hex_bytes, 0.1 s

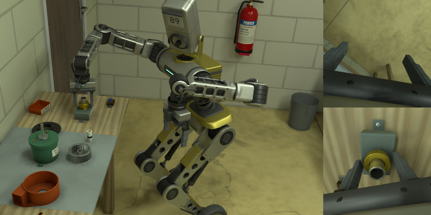R -318 967 1677, 0 100 0, -98 0 -18, 61. L 88 844 1260, 0 100 0, 50 0 -87, 110. Base. Camera 1028, 2 50 87, 100 -5 0

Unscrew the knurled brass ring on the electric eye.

800801805800800809D01800800800800800800000800800800
